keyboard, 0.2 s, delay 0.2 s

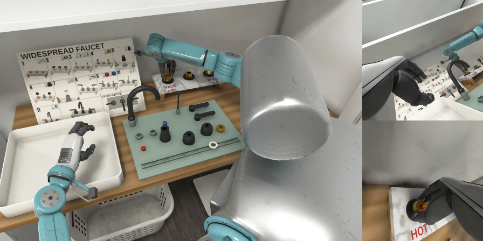R -52 620 949, 1 100 0, 45 0 89, 28, tips 16 25 124, 21 68 126, 4 68 126. L -265 561 508, 15 52 84, 8 84 -53, 40, tips 15 -19 124, 21 -75 125, 4 -74 125. Base. Camera 709, 1 69 73, 100 -2 0

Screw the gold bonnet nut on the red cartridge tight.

R> s1 q22 z7 thumb 0 -4 0 index 0 4 0 middle 0 4 0
